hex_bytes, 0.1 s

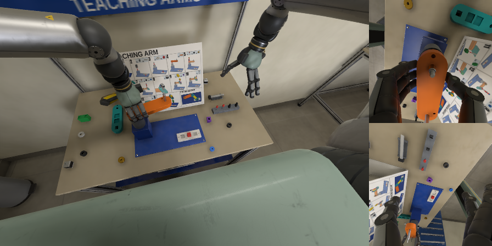R 229 415 454, -22 96 -16, 59 0 -81, 126, tips 0 -75 145, 23 103 129, 0 74 147, -23 102 129. L -201 464 332, 4 100 1, -43 1 90, 50, tips 0 35 145, 23 -32 146, 0 -32 146, -23 -32 146. Base. Camera 1486, 0 86 50, 100 0 0

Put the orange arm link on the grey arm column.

8087FA82E8077FB8B911C8008298008008008008007D1800800800800800800800800800800B3E80086080D8007C68078007C68078007C6807800800800
